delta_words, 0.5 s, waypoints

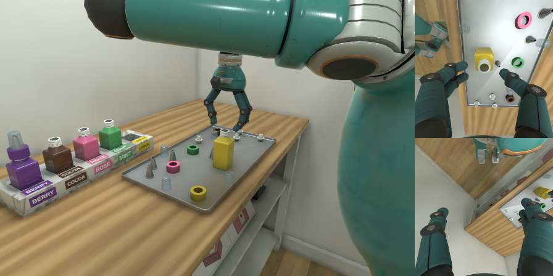R 415 8 702, 0 100 0, -95 0 -31, 126, tips 0 -75 146, 12 74 147, -12 74 147. L 57 229 656, 0 100 1, -85 -1 53, 56, tips 0 37 145, 12 -36 146, -12 -36 146. Base. Camera 1170, 1 39 92, 100 -3 0

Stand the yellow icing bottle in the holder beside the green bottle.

R right 0 L left 1 down 68 away 2 ccw 4 open 1t500500500i500500500m500499500
